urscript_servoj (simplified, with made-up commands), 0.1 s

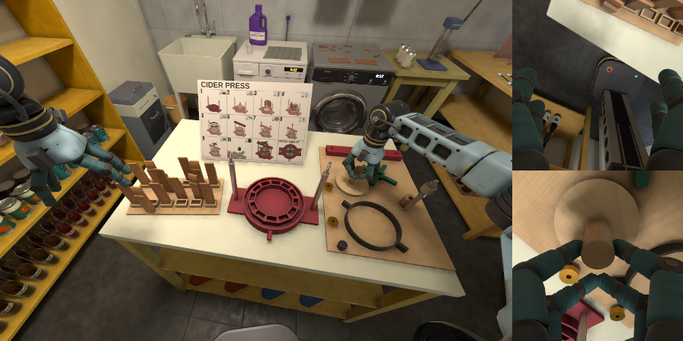R joints 73 57 -77 74 -98 87 -20, 535 -392 925, -1 0 -100, -81 -59 1, 22, tips 19 -19 130, 19 19 131, -19 5 125, -19 -5 125. L joints 107 70 -89 112 -78 104 -32, 420 302 1107, 0 0 -100, 25 -97 0, 112, tips 19 66 131, 19 -66 131, -19 -66 131, -19 66 131. Torso joints 726. Base. Head -6 48. Camera 133 -9 1425, 67 -7 -74, -11 -99 0
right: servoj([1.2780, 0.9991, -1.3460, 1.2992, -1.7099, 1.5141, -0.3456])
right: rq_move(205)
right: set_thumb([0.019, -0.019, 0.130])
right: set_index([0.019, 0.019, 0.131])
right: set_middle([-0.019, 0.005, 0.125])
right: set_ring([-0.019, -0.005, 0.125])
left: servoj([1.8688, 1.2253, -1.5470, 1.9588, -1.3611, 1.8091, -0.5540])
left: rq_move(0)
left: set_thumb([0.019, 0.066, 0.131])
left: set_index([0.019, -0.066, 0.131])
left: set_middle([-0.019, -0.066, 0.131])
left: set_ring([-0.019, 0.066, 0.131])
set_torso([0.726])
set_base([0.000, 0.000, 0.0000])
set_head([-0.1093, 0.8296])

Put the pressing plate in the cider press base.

right: servoj([1.2996, 1.0044, -1.3381, 1.3124, -1.7057, 1.5431, -0.3389])
right: rq_move(239)
right: set_thumb([0.019, 0.002, 0.122])
right: set_index([0.019, -0.013, 0.115])
right: set_middle([-0.019, -0.009, 0.117])
right: set_ring([-0.019, 0.009, 0.117])
left: servoj([1.8687, 1.2263, -1.5471, 1.9596, -1.3613, 1.8087, -0.5543])
